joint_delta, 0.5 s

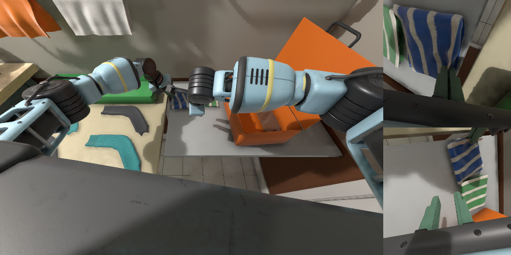R joints 114 9 -97 97 59 -72 -8, 533 63 912, 46 18 -87, 86 16 48, 26. L joints 99 29 -85 54 96 -58 -148, 686 205 808, 23 -38 -90, -16 89 -42, 2. Torso joints 413. Base. Head 9 57. Camera 179 11 1306, 53 9 -84, 16 -99 0

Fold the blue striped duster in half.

R501507500511499497504500 L509511492530481503526498 E500500
